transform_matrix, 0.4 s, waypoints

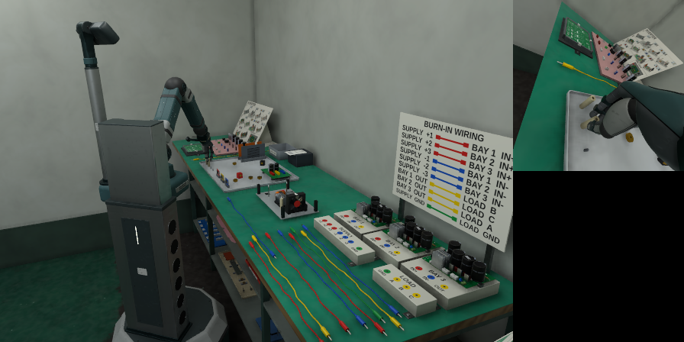R 648 44 854, 0 0 -100, 100 5 0, 6, tips 14 34 124, 22 55 126, 4 55 125. Base. Camera -1328 -916 1527, 90 30 -33, 31 -95 -3
matrix: -0.052 0.999 0.004 0.648 0.999 0.052 -0.002 0.044 -0.003 0.004 -1.000 0.854; gripper: 0.006; thumb: 0.014 0.034 0.124; index: 0.022 0.055 0.126; middle: 0.004 0.055 0.125
base: 0.000 0.000 0.000

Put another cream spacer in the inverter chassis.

matrix: -0.051 0.999 0.005 0.649 0.999 0.051 -0.004 0.044 -0.004 0.005 -1.000 0.862; gripper: 0.000; thumb: 0.016 0.040 0.123; index: 0.021 0.051 0.124; middle: 0.004 0.053 0.124
base: 0.000 0.000 -0.001
